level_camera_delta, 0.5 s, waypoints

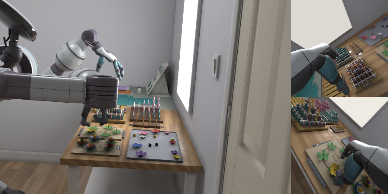R -214 493 1785, 0 100 0, 89 0 45, 29, tips 24 24 133, 24 92 135, 9 54 92. L -200 296 2175, 0 100 0, -100 0 2, 119, tips 21 14 152, 30 -130 154, 6 -130 154. Camera 538, 1 18 98, 100 -7 0

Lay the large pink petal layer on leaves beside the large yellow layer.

R695497536500570501501t500500500i500499500m500500500 L500500500
